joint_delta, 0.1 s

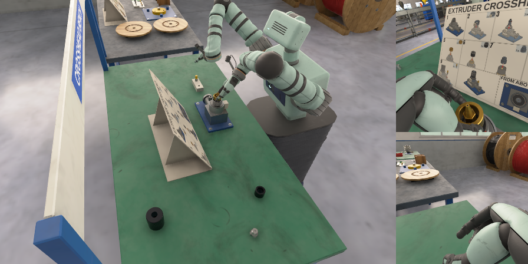R joints 148 77 -135 136 -144 140 -14, 404 -379 139, 50 -50 -71, -71 -70 0, 16, tips 12 19 104, 13 60 106, 5 36 62. L joints 142 32 -93 124 -136 121 -32, 423 -13 155, 50 -29 -82, -50 -86 0, 21, tips 13 -16 105, 12 -60 105, 5 -38 52. Torso joints 153. Base. Camera 799 834 849, -22 -67 -71, -95 30 1

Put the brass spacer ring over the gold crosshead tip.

R500500500500500500500501t499500500i500500500m500500500 L494494495502493498510484t501486497i502513497m500500500 B500500500
